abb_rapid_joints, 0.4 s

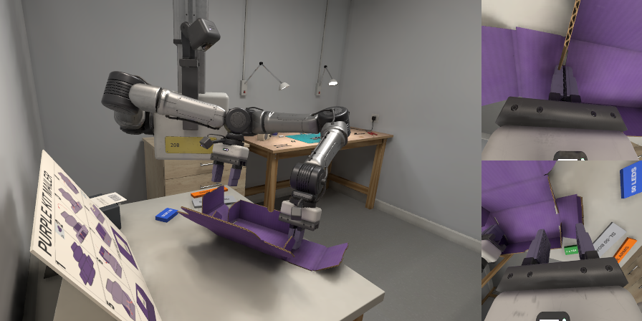R joints 112 -6 -103 88 -82 87 -52, 465 126 146, 25 -18 -95, -60 -80 -1, 46. L joints 104 50 -120 92 98 -54 2, 600 308 22, 23 -17 -96, -60 -80 0, 2. Torso joints 396. Base. Camera 1232 89 437, -95 10 -29, 9 99 4
T_ROB_R: MoveAbsJ [111.5,-6.2,-102.8,87.8,-82.1,87.1,-52.4], vmax, fine, tool0;
T_ROB_R: g_MoveTo 45.8;
T_ROB_L: MoveAbsJ [103.7,50.0,-120.0,92.2,98.0,-53.7,1.8], vmax, fine, tool0;
T_ROB_L: g_MoveTo 2.3;
Set_torso [396.1];
Set_base [0.0,0.0,0.0];

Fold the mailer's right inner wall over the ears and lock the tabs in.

T_ROB_R: MoveAbsJ [113.8,1.6,-102.0,103.2,-81.8,86.8,-45.2], vmax, fine, tool0;
T_ROB_R: g_MoveTo 49.8;
T_ROB_L: MoveAbsJ [103.1,50.4,-120.4,93.4,96.5,-51.6,3.6], vmax, fine, tool0;
T_ROB_L: g_MoveTo 0.2;
